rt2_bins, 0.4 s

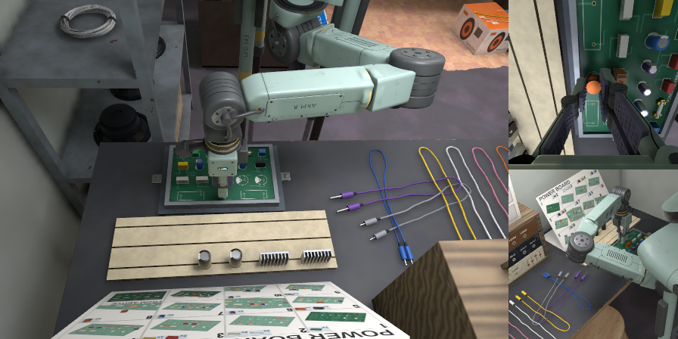R 642 -90 55, -1 0 -100, -97 -24 1, 16. Base. Camera 1051 11 694, -59 -5 -81, -18 98 6

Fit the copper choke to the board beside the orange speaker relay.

0 128 128 121 128 128 128 254 128 128 128
